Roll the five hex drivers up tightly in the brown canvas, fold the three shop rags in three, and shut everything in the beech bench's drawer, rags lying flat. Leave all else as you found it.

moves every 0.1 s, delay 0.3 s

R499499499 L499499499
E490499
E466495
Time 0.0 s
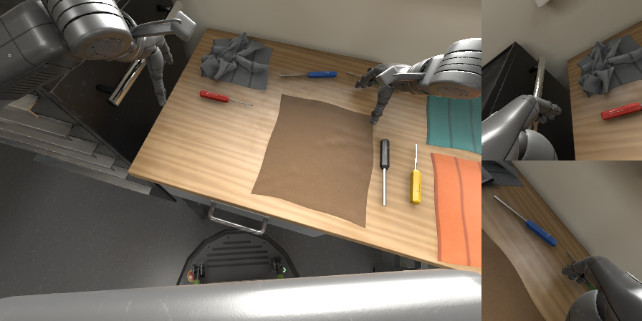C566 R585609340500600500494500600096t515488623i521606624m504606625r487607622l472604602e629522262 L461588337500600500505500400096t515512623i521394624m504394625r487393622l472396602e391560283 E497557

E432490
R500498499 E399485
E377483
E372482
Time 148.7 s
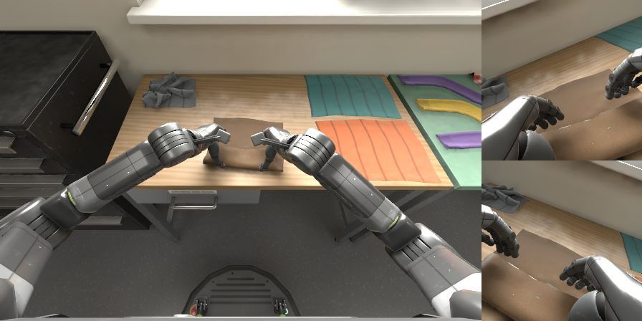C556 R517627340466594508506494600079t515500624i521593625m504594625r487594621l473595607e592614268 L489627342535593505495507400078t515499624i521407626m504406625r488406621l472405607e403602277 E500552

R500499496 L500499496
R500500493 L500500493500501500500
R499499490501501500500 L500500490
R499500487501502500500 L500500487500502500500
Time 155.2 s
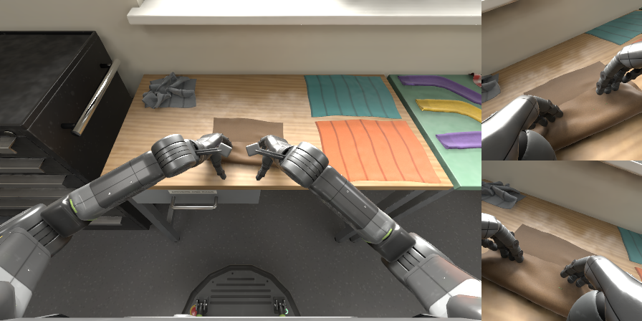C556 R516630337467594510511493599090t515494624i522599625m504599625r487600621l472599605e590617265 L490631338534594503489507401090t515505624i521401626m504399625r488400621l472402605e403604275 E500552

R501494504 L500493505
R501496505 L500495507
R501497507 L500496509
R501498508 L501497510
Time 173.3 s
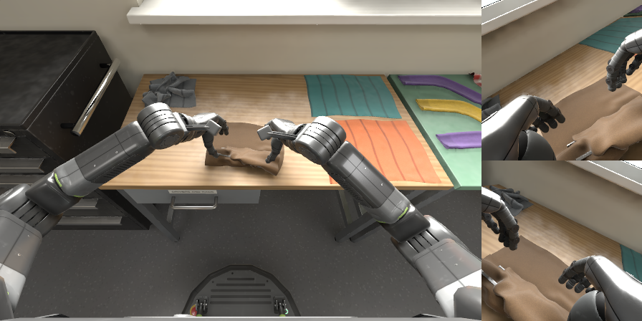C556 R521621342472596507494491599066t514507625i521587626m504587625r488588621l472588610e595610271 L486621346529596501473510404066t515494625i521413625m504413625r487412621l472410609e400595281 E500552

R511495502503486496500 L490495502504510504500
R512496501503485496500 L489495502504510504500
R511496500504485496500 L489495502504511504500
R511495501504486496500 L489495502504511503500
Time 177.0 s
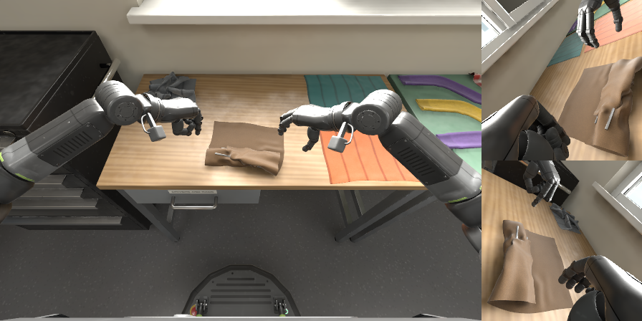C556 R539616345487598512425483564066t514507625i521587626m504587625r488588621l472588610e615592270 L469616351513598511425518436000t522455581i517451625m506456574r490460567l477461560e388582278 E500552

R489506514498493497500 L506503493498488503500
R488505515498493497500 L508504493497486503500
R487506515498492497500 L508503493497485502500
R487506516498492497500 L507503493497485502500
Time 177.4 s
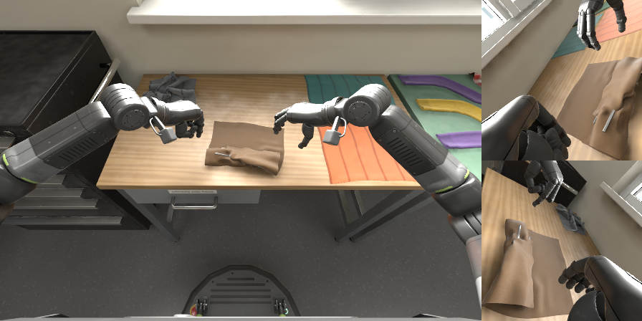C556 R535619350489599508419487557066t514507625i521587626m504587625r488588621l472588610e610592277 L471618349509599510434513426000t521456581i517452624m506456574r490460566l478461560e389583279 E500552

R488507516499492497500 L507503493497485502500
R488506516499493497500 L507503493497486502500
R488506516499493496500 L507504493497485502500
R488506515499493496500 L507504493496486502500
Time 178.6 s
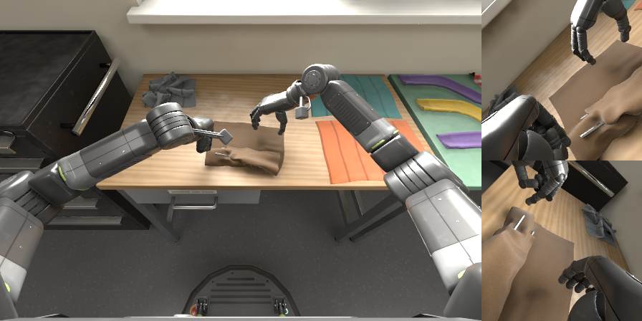C556 R524628366499600500406500535066t514507625i521587626m504587625r488588621l472588610e588589295 L477624343500600500479500402000t521456581i517452624m506456574r490460566l478461560e402591285 E500552

R500507499 L500506499
R500505499 L500504499
R500503499 L500502500
L500501500
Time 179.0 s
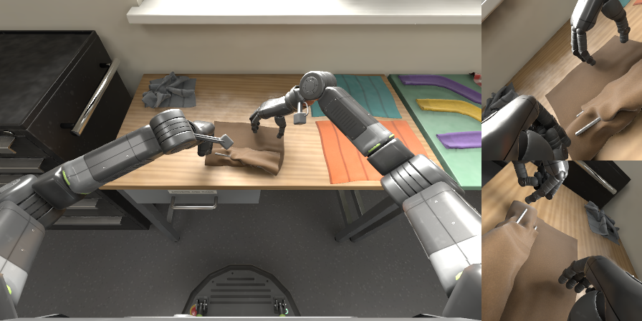C556 R523633366499600500406499535066t514507625i521587626m504587625r488588621l472588610e587591294 L478628343500600500479500402000t521456581i517452624m506456574r490460566l478461560e402593284 E500552

R500500499 L500500499
hold
hold
hold
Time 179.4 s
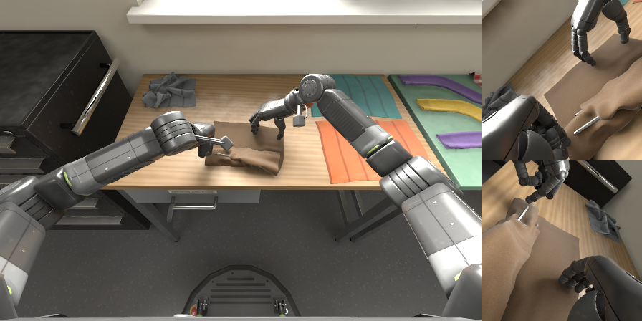C556 R523634366499600500406499535066t514507625i521587626m504587625r488588621l472588610e586592294 L478629343500600500479500402000t521456581i517452624m506456574r490460566l478461560e402594284 E500552

hold
hold
R500500499
R500501499
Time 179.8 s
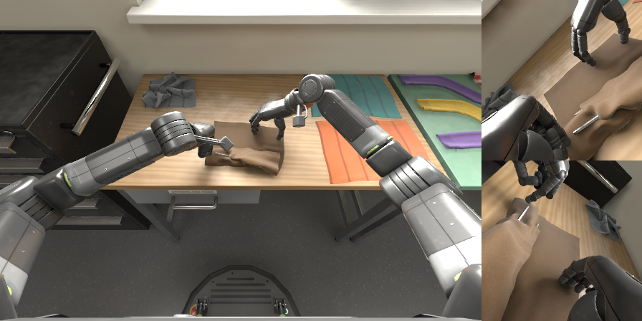C556 R523635366499600500406499535066t514507625i521587626m504587625r488588621l472588610e586592294 L477629343500600500478500402000t521456581i517452624m506456574r490460566l478461560e402594284 E500552

R500502499
hold
R500501499
Rt501500500
R501502499
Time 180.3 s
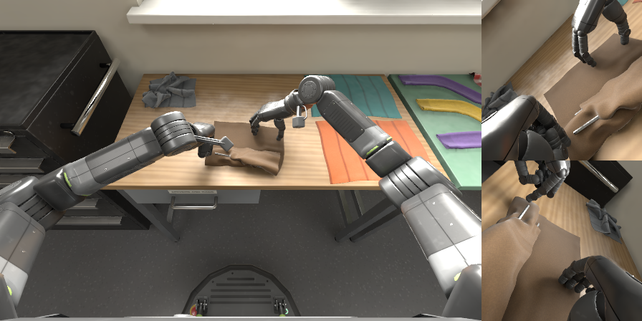C556 R523635366499600500406499535066t514506625i521587626m504587625r488588621l472588610e586592294 L477629343500600500478500402000t521456581i517452624m506456574r490460566l478461560e402594284 E500552

Rt501500500
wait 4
L501499500
Rm500501500 L502500501
Rt501499500 L502500502
L503500502
Rm499501500 L504501502
L505501501
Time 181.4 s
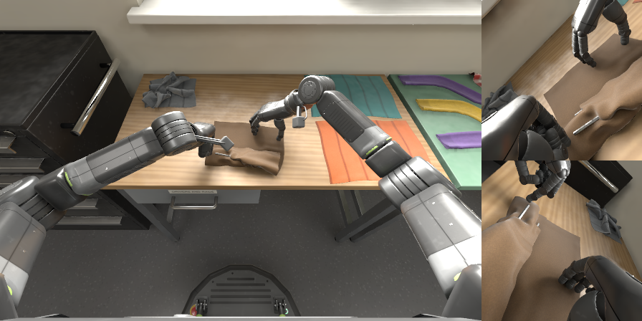C556 R523636366499600500406499535066t515506624i521587626m504587625r488588621l472588610e586592294 L478630343500600500479500402000t521456581i517452624m506456574r490460566l478461560e403594284 E500552

L505500500
L506499499
L506499499i499495502
L506499498i500500501
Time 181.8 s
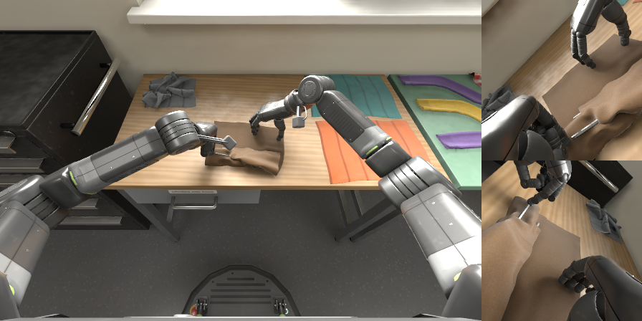C556 R523636366499600500406499535066t515506624i521587626m504588625r488588621l472588610e586592294 L480630344500600500478500402000t521456581i517452624m506456574r490460566l478461560e404594285 E500552

L506499498i499497501
Rm500500501 L506499498i500502499
L505500499i500502499
L505500499i500501500
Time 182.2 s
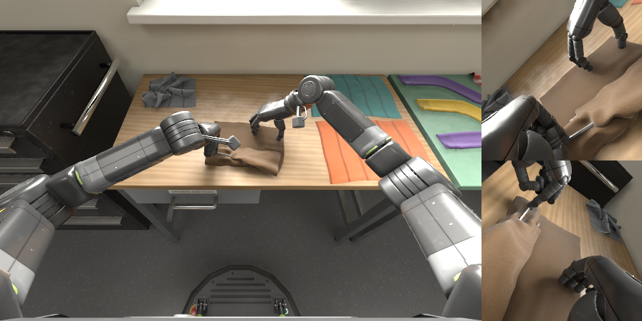C556 R523636366499600500406499535066t515506624i521587626m504588625r488588621l472588610e586592294 L482630344500600500479500402000t521456581i517449626m506456574r490460566l478461560e406595286 E500552

Rm501500500 L506499498e504498504
L506499498
L506499499
L506500498
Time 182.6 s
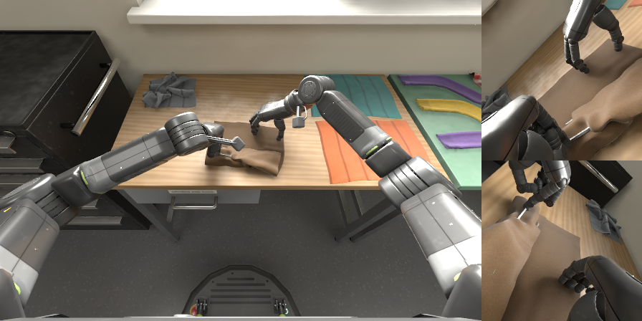C556 R523635366499600500406499535066t515506624i521587626m504587625r488588621l472588610e586592294 L484631344500600500479500402000t521456580i517454624m506456574r490460566l478461560e408596286 E500552

L506499498
L506499498
L506499499
L506500499
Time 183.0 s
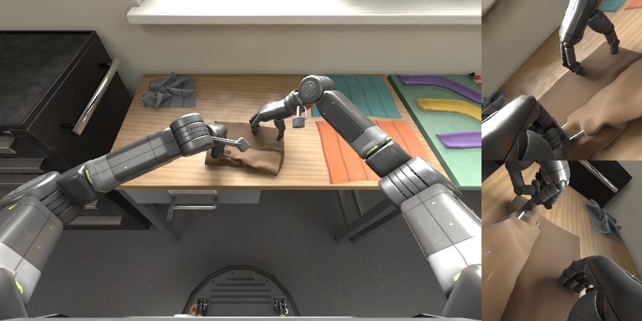C556 R523636366499600500406499535066t515506624i521587626m504587625r488588621l472588610e586592294 L486631343500600500478500402000t521456580i517453624m506456574r490460566l478461560e409595288 E500552

L505500499
L504499498
L504499498
Rm499500501 L504499499
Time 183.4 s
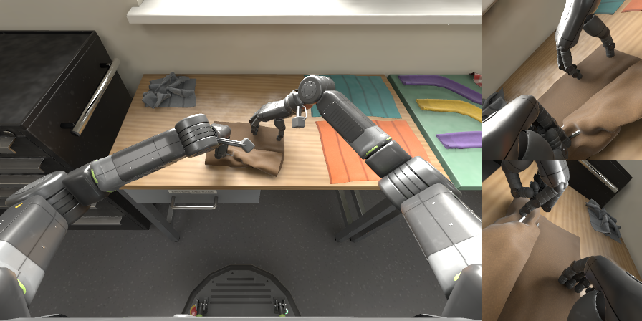C556 R523636366499600500406499535066t515506624i521587626m504588625r488588621l472588610e586592294 L489631343500600500478500402000t521456580i517453624m506456574r490460566l478461560e411596288 E500552

L503499499
hold
hold
R500502499t500500499m500500499
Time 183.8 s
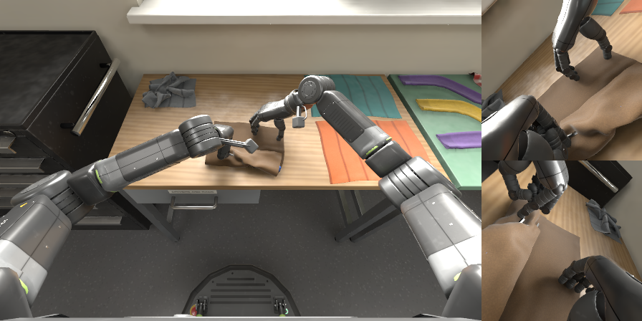C556 R523636366499600500406499535066t515506624i521587626m504587625r488588621l472588610e586592294 L491631343500600500479500402000t521456580i517453624m506456574r490460566l478461560e413596289 E500552

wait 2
Rm500500501
Rt500501501 L499499500
L498499500
L497499501
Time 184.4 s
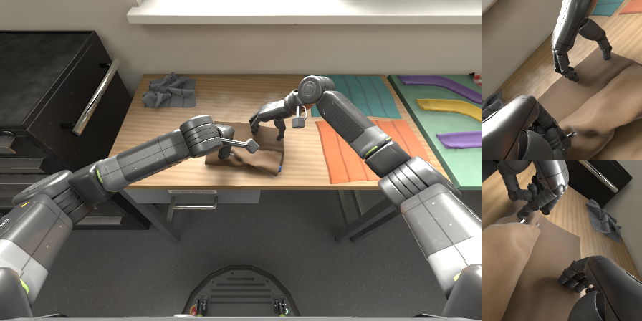C556 R523636366499600500406499535067t515506623i521587626m504587625r488588621l472588610e586592294 L491631343500600500478500402000t521456580i517453624m506456574r490460566l478461560e413596289 E500552

L497500501
L497500502
L498500503
L499500504
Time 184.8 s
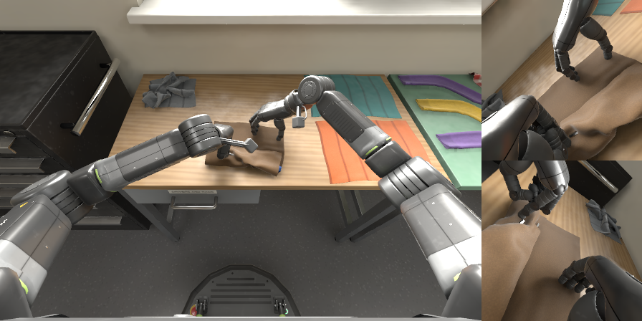C556 R523636366499600500406499535067t515506624i521587626m504587625r488588621l472588610e586592294 L490631343500600500478500402000t521456580i517453624m506456574r490460566l478461560e413596289 E500552

Rm501500500 L501500503
L503499501
L504499500
Rt499501500m500501500 L504499499
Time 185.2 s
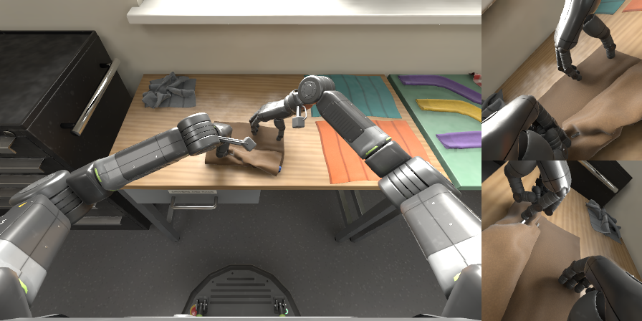C556 R523636366499600500406499535067t515506624i521587626m504587625r488588621l472588610e586592294 L489631345500600500478500402000t521456580i517453624m506456574r490460566l478461560e412596289 E500552

L504499498
L504499498
L505499498
Rt500502501 L505500498
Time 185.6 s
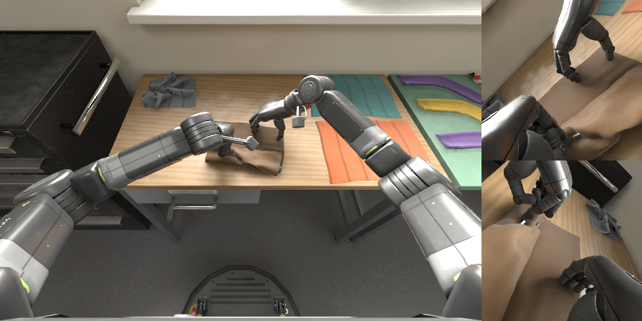C556 R523636366499600500406499535067t515506624i521587626m504587625r488588621l472588610e586592294 L491631345500600500479500402000t521456580i517453624m506456574r490460566l478461560e414596290 E500552

L505500498
L504500498
Rt500501500r500498500l500500499 L504499498
Rt500505500i500497500m500498500r500494500l500496500 L504499498
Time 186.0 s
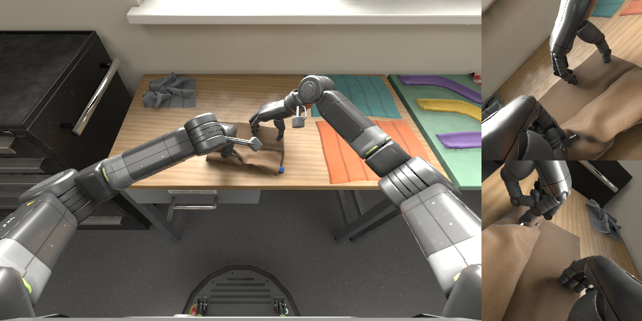C556 R523635366499600500406499535066t515506625i521587626m504588625r488588621l472588610e586592294 L493632344500600500479500402000t521456580i517453624m506456574r490460566l478461560e416597290 E500552

Rt500510499i500494500m500497500r500495500l500497499 L505499499
Rt501514499i500493500m500496500 L505499499
Rt501511499i500495500m500496500r500497500l499499498 L505499498
Ri500495500m500494500r500494500l499495500 L504499498
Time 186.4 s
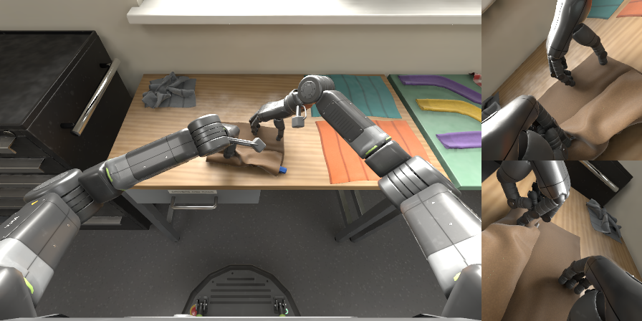C556 R523636366500600500406500535062t515509625i521584626m504586625r488583621l473583611e586592294 L495632344500600500479500402000t521456580i517453624m506456574r490460566l478461560e417597291 E500552

Rt500503500m500494500r500493500l500493500 L504499498
Rt500501500i500496500m500495500r500493500l500494500 L503500499
Rm500497500r500495500l500496500 L502500499
Rm500498500r500496500l500497500 L501499499
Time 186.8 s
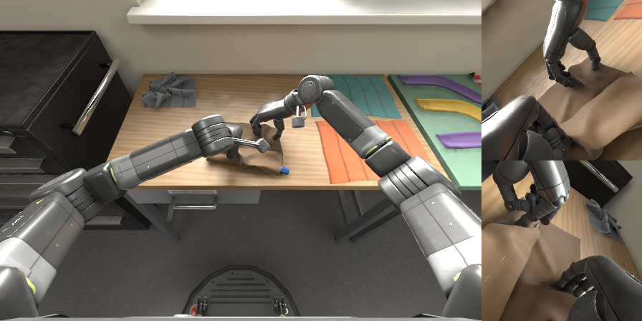C556 R523636366499600500406499535047t516518624i521578626m504580625r488577621l472579609e586592294 L497632343500600500478500402000t521456580i517453624m506456574r490460566l478461560e419598291 E500552

Rm500498500l500497500
Rr500498500
Ri500498500
R500499499m500499500l500499500
Rr500499500
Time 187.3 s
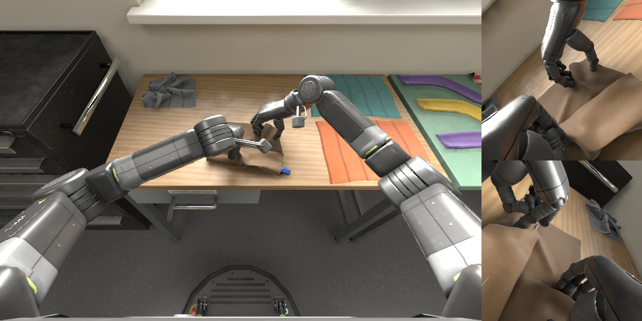C556 R523636366499600500406499535044t516518624i521577626m504576625r488571621l472573609e586592294 L498632343500600500478500402000t521456580i517453624m506456574r490460566l478461560e419598291 E500552

Rl500499500
Rm500499500
hold
Rt500498501i500502500m500502501r500504501l500503501 L499499499
Rt499492501i500509500m500509501r500513501l500509501 L498498499
Rt500487500i500513500m500513500r500514501l501515500 L496497500
Rt500488500i500511500m500512500r500513500l500515498 L494496500
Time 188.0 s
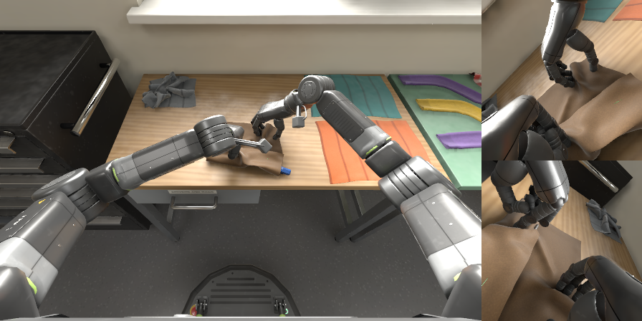C556 R523635366499600500406499535042t516518624i521575626m504575625r488570621l472572609e586592294 L498632343500600500478500402000t521456580i517453624m506456574r490460566l478461560e419598291 E500552

Rt500491499m500509499r500509499 L492495500
Rt500496500m499506500 L491494500
Rt500499500m499505500 L491494501
L491495501
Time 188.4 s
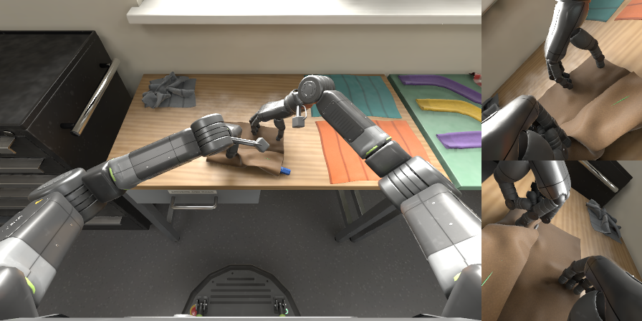C556 R523635366499600500406499535068t515506625i521588626m504588625r488586623l473589609e586592294 L496631343500600500479500402000t521456580i517453624m506456574r490460566l478461560e418597291 E500552

Rt500501500i500501500r500499500l500499501 L490495503
Rt500505500i500499500m500498500r500496500l500496501 L490496504
Rt500510500i500496500m501496500 L490497505
Rt501513500i500494500m501495500r500497500 L489498506
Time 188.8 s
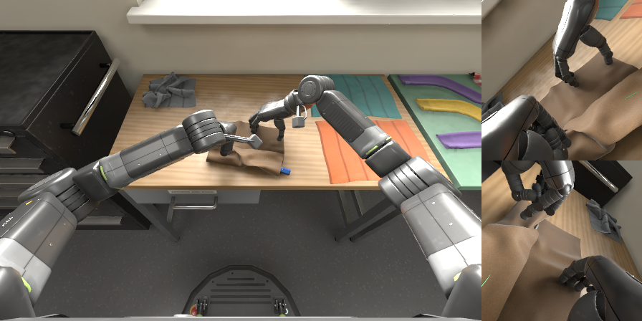C556 R523635366499600500406499535072t515504624i521589626m503593625r488590622l472591608e586592294 L491628344500600500478500402000t521456580i517453624m506456574r490460566l478461560e414596290 E500552

Rt501509500m500495500r500497500l500498500 L489498507
Rt500505500i500496500m500495500r500495500l500496500 L489498508
Rm500495500r500494500l500494500 L488498508
Rt500501500i500498500r500494500l500495500 L489498507
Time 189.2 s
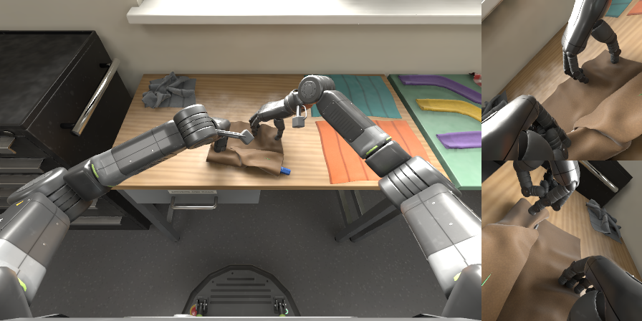C556 R523635366499600500406499535058t515514625i521585626m504588625r488586622l472587609e586592294 L488628347500600500478500402000t521456580i517453624m506456574r490460566l478461560e412595289 E500552

Ri500498500m500497500r500495500l500496500 L491499506
Rl500497500 L492499505
Rm500498500r500498500 L494498504
Rr500498500l500498500 L496498503
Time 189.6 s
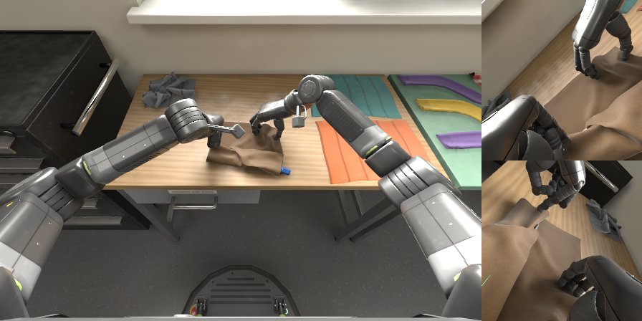C556 R523635366499600500406500535052t515516625i521581626m504583625r488578622l473580609e586592294 L483628350500600500478500402000t521456580i517453624m506456574r490460566l478461560e409593289 E500552

Ri500499500
Rm500499500
Rr500499500l500499500
Rm500499500
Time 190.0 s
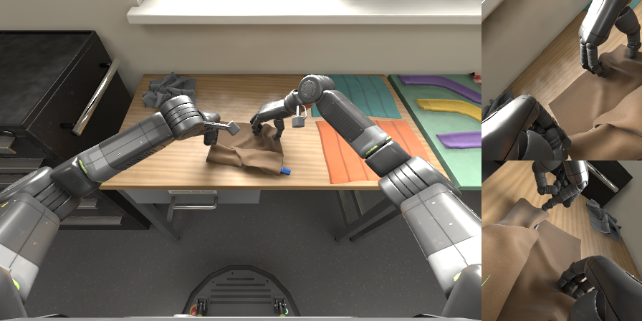C556 R523635366499600500406500535050t515516625i521580626m504581625r488576622l473578609e586592294 L481627352500600500479500402000t521456580i517453624m506456574r490460566l478461560e408593288 E500552

Ri500499500m500499500
Rt500497500i500502500m500502500r500503500l500503500
Rt500490500i500508500m500508500r500512500l500512500
Rt500486500i500513500m500512500r500515500l500514499
Rt500487500m500510500r500515500l500513497
Rt500490500m500507500
Rt500493500m500505500
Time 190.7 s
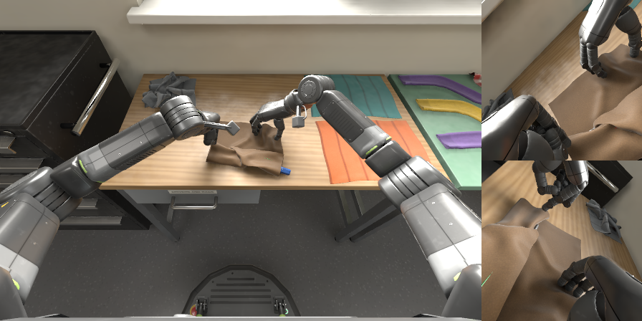C556 R523635366499600500406500535065t515507625i521588626m504587625r488586622l472588609e586592294 L481627352500600500478500402000t521456580i517453624m506456574r490460566l478461560e408593288 E500552

Rt500496499l500501500
Rt500502500m500499500r500496500l500497502
Rt500510501i500497500m500495500r500494500l500495502
Rt500518501i500493501m500493500
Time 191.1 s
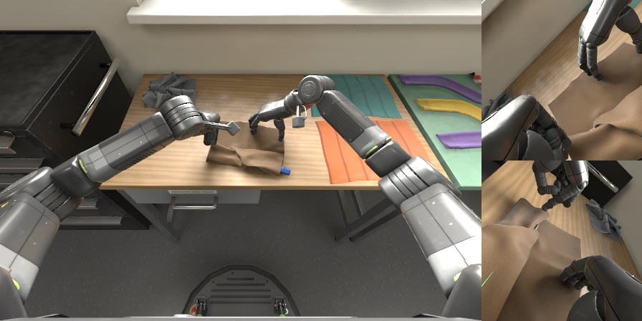C556 R523635366499600500406499535081t515498625i521593626m504595625r488594622l472595607e586592294 L481627352500600500478500402000t521456580i517453624m506456574r490460566l478461560e408593288 E500552

Rt500517501i500493501l500497501
Rt500509500i500496500m500497500r500497500l500497501
Rt500488499i500507499m500505500r500506500l500505498
Rt500483498
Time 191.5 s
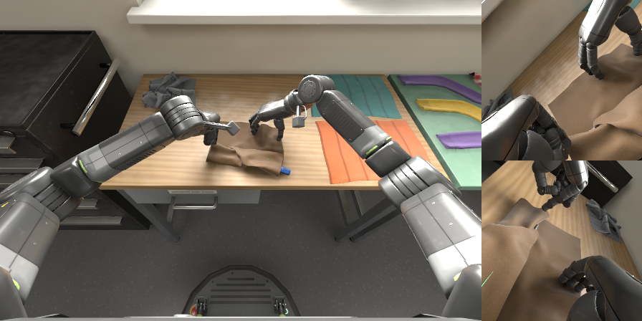C556 R523635366499600500406500535061t515511626i521587627m504588625r488588622l472590609e586592294 L481627352500600500478500402000t521456580i517453624m506456574r490460566l478461560e408593288 E500552

Rt500483498
R500499499t500490498
R501498499t500499500 L499497499
R501495499t500504501m500501500 L499494499
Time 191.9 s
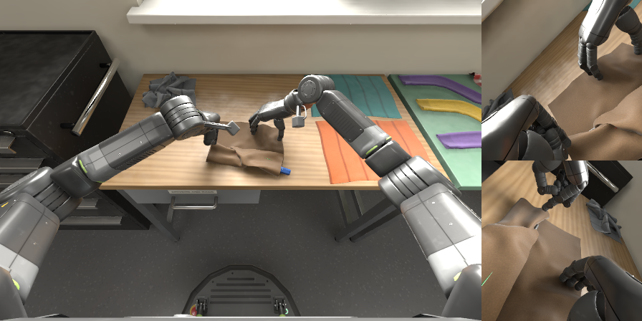C556 R523635366499600500406500535080t515498624i521593626m504592625r488594622l472595607e586592294 L481628352500600500478500402000t521456580i517453624m506456574r490460566l478461560e408593288 E500552

R500490499t500505501 L498490499
R500484499 L498488499
R500481499t500502500 L498486499499499500500
R500480498500502499500t500504500i500497500m500496500r500497500l500490502 L497486500496499500500
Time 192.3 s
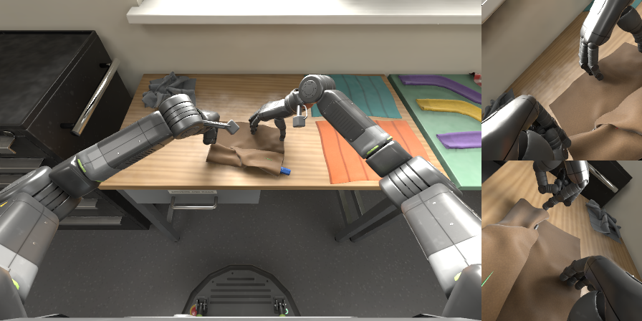C556 R523634366499600500406499535080t515498624i521593626m504593625r488594622l472595607e586592294 L480625352500600500479500402000t521456580i517453624m506456574r490460566l478461560e407592289 E500552

R501482497499504498500t500509500i500492500m500490500r500492500l500488502 L497486502493498500500
R502486496498507498500t500512500i500489500m500488500r500489500l500490501 L496489504490497500500e505487511
R503490495498511497500t500507500i500495500m500498500r500493500l500498501 L496491505487497500500
R503493493497514496500t500510500i500496500m500498500r500494500l500499500 L494492505485496500500
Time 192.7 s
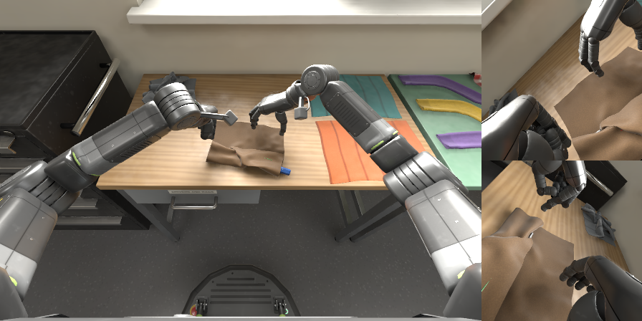C556 R523627366500600500407500536074t515502624i521591626m504591625r488592622l473589608e587590295 L479621352500600497480497402000t521456580i517453624m506456574r490460566l478461560e407590290 E500552

R503495492497515496500t500501500m500496500r500498500 L494493505485496499500
R503495492497515497500t500503500i500497500m500498500r500497500 L495493505485496499500
R503495492496515497500t501516497i500490499m500495499 L496494504486496499500
R504495492496516497500t500501500i500498500m500499500 L497494503489496499500
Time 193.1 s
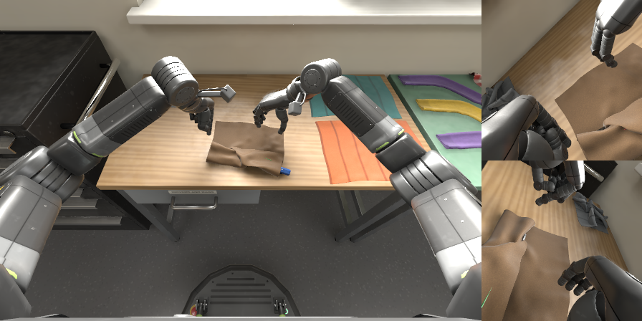C556 R525624363505600495416507554053t515514625i521582626m504582625r488582622l473582609e590588294 L477617354501597475486475404000t521456580i517453624m506456574r490460566l478461560e412584296 E500552

R504495493496516497500m500499500l500499500 L497496502493497500500
R504496492495516497500 L498498501496499500500
R503495493495515497500 L499499500498500500500
R503495493495515497500
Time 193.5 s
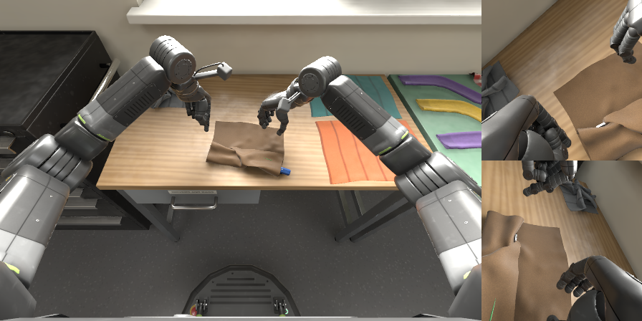C556 R527622360507599488431514571046t515518624i521578626m504579625r488580622l473582609e592588294 L475615355504591459490459409000t521456580i517453624m506456574r490460566l478461560e416581299 E500552

R504495492495515497500t500499500
R504495492495516498500
R504495493495516498500
R504496493495516499500
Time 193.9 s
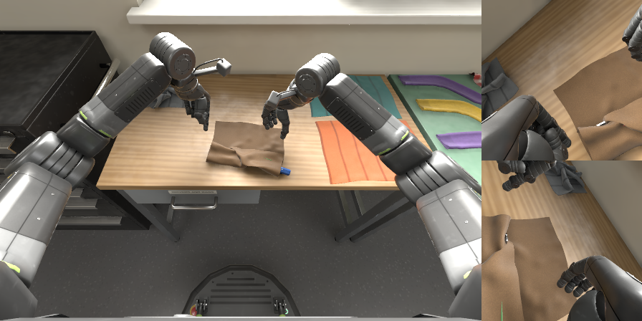C556 R528620357507597479450522584050t515515624i521579626m504579625r488580622l473581609e592588294 L475615355504590457490458410000t521456580i517453624m506456574r490460566l478461560e417581300 E500552

R504496493495515499500
R504496492495515499500
R504495492495516500500
R505495492495516500500e501498501
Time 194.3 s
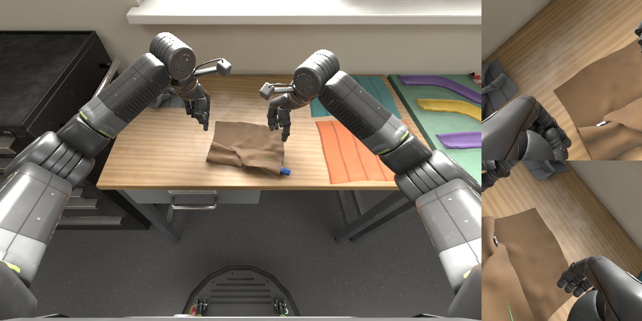C556 R530619354503596471468528591050t515514624i521579626m504579625r488580622l473581609e591587294 L475615355504590457490458410000t521456580i517453624m506456574r490460566l478461560e417581300 E500552

R505495492495515500500e501497501
R505495493495515500500
R504496493495514501500
R503497494496511501500
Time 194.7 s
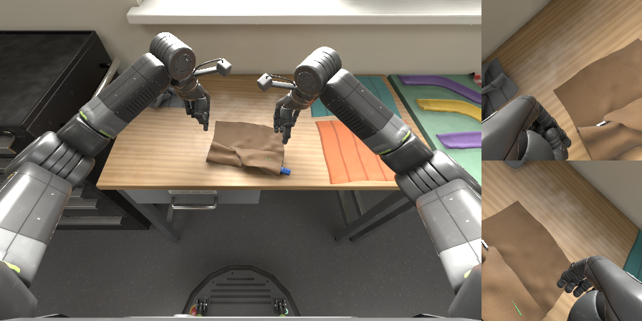C556 R532617350495593464492536593050t515514624i521579626m504579625r488580622l473581609e592587294 L475615355504590457490458410000t521456580i517453624m506456574r490460566l478461560e417581300 E500552

R502498495497508500500
R502498497498505500500
hold
hold
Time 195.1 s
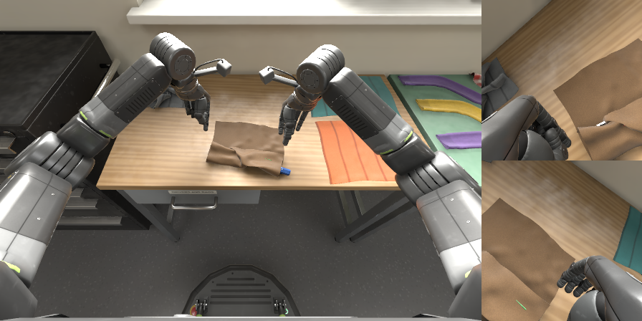C556 R533616348488591460507541591050t515514624i521579626m504579625r488580622l473581609e592588294 L475615355504590457490458410000t521456580i517453624m506456574r490460566l478461560e417581300 E500552

hold
Li500498500
Lt500499509i499487503m500500507r500501502
Lt497512533i498473505m499492528r500501518l501503508
Lt495538543i501456503m498466546r499485543l500496532
Lt495554529i503457498m498442539r498453551l496468547
Lt497539510i502470495m499449519r498441533l496434530
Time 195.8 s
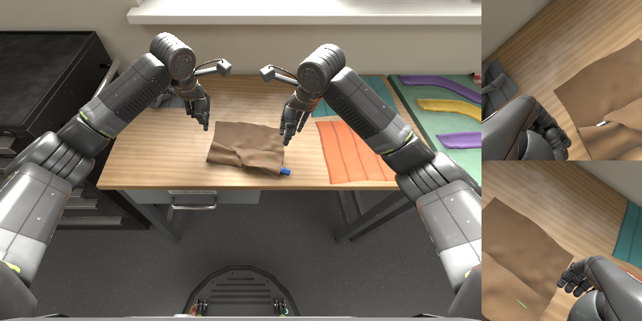C556 R533616348487590459509542590050t515514624i521579626m504579625r488580622l473581609e592588294 L475615355504590457490458410000t521456582i517451625m506457576r490460567l478461560e417581300 E500552

Lt499521499i503483496r499456510l496444509
Lt499508498m500490500r500480499l497471495
Lr500488498l499492497
Ll499495498
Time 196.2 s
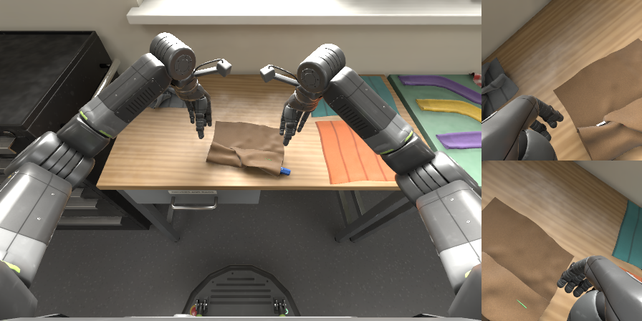C556 R533616348487590459509542590050t515514624i521579626m504579625r488580622l473581609e592588294 L475615355504590457490458410090t516506624i519402626m504400625r488410624l474414608e417581300 E500552

Lt500501500
Lr500499500
hold
Rt500505500i500495500m500495500r500495500l500494500 Lt500490501i500505501m500505500r500506500l500504502
